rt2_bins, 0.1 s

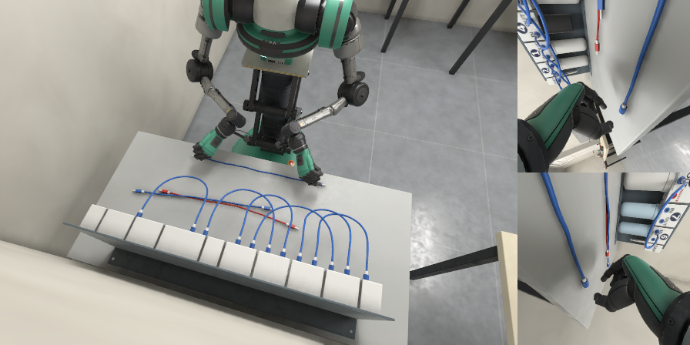R 452 -221 51, 0 -81 -59, 100 2 -2, 15, tips 15 26 124, 15 68 125, 6 43 74, -10 40 66, -22 39 60. L 449 280 52, -1 80 -60, -100 2 4, 15, tips 15 -25 124, 15 -68 126, 6 -43 74, -10 -40 66, -22 -39 60. Base. Camera 955 199 1022, -43 -14 -89, -26 96 -2

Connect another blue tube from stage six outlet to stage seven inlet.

0 128 128 121 128 128 129 216 128 128 128 128 128 128 128 128 128 128 128 128 128 128 128 128 127 121 128 128 128 214 128 128 128 128 128 128 128 128 128 128 128 128 128 128 128 128 128 128
